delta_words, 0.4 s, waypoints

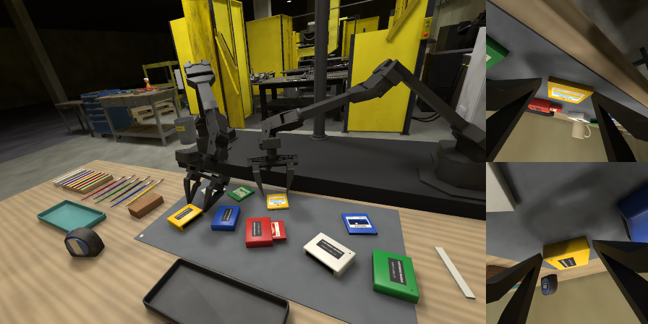R -176 354 501, -41 77 -49, 77 0 -64, 66. L 48 362 537, -5 76 -64, 100 0 -7, 66. Camera 1232, -5 43 90, 99 13 0

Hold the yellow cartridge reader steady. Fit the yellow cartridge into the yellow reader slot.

R right 0 tipaway 0 close 17 L right 0 tipaway 0 close 6
